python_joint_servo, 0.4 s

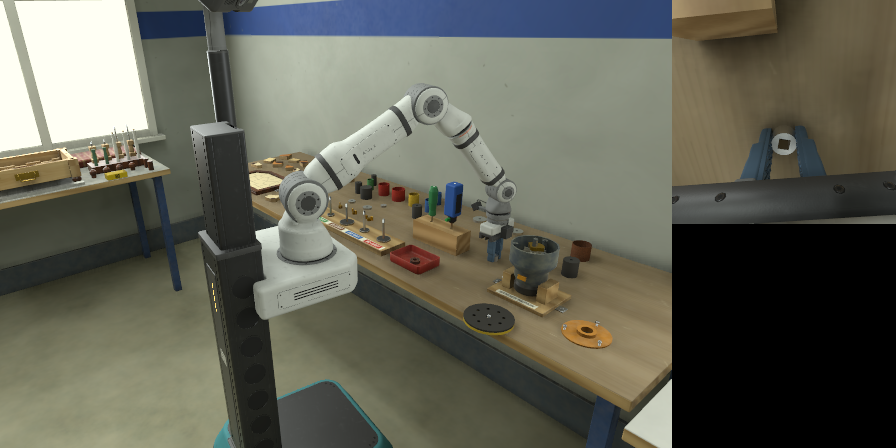R joints 13 53 90 0 38 -111, 643 -135 774, 0 0 -100, 99 15 0, 23. Torso joints 485. Base. Camera -443 -1104 1484, 44 81 -39, 87 -49 -4
arm.servo_j([0.227, 0.921, 1.563, 0.001, 0.655, -1.945])
arm.gripper.move(0.023)
torso.move(0.485)
base.move(0.000, 0.000, 0.000)

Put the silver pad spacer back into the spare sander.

arm.servo_j([0.228, 0.849, 1.575, 0.001, 0.714, -1.945])
arm.gripper.move(0.000)
